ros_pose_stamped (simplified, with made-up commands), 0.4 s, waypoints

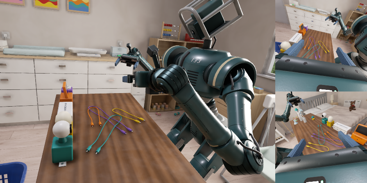R 332 -344 266, 51 81 -29, 85 -52 5, 110. L 413 157 315, 2 -96 -27, -100 -1 -1, 110. Base. Camera 641 738 476, -33 -89 -32, -94 32 9
right_pose: {position: {x: 0.3324, y: -0.3441, z: 0.2658}, orientation: {x: -0.694, y: -0.407, z: -0.527, w: 0.275}}
right_gripper: {position: 0.1100}
left_pose: {position: {x: 0.4130, y: 0.1566, z: 0.3151}, orientation: {x: 0.564, y: -0.561, z: 0.435, w: 0.421}}
left_gripper: {position: 0.1100}
base: {forward: 0.0000, left: 0.0000, turn_left: 0.000}

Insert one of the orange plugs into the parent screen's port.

right_pose: {position: {x: 0.3376, y: -0.3391, z: 0.2620}, orientation: {x: -0.695, y: -0.414, z: -0.521, w: 0.272}}
right_gripper: {position: 0.0700}
left_pose: {position: {x: 0.4130, y: 0.1566, z: 0.3152}, orientation: {x: 0.564, y: -0.561, z: 0.435, w: 0.421}}
base: {forward: -0.0002, left: -0.0002, turn_left: 0.000}
